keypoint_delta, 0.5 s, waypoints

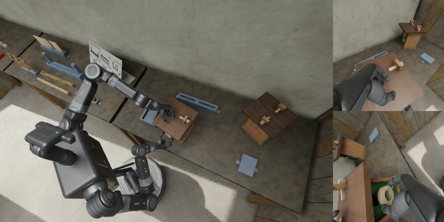R -136 1089 380, 43 20 88, 57 70 -43, 47, tips 12 21 124, 23 84 128, 6 82 125, -10 43 56, -22 42 51. L -109 973 438, 25 80 -55, -71 -24 -67, 17, tips 15 -24 124, 15 -69 126, 6 -43 74, -10 -40 66, -21 -39 60. Base. Camera 1251, -12 89 45, 99 13 0

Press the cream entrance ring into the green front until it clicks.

R509501515508507493492487507t504536487i498492500m499470490r500500500l501499501 L501500500496500497502502503t500500500i500500500m500500500r500500500l500499500 B500500500
